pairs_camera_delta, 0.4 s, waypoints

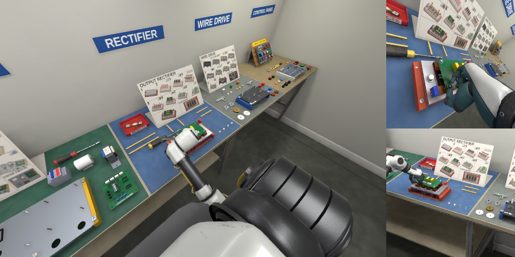R -32 79 762, 1 61 79, 3 -79 61, 7, tips 17 31 106, 18 62 108, 6 43 72, -10 41 63, -22 40 57. Base. Head -40 48. Camera 699, 0 -67 -74

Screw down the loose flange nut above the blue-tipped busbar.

position x=-2 y=-4 z=-1 rotation rx=+0.1 ry=-21.8 rz=-23.4 grip=-1 thumb thumb_x=+1 thumb_y=+1 thumb_z=+0 index index_x=-1 index_y=+0 index_z=-1 middle middle_x=+0 middle_y=+0 middle_z=+1 ring ring_x=+0 ring_y=+0 ring_z=+2 little little_x=+0 little_y=+0 little_z=+2 | base forward=+0 left=+0 turn_left=+0.0
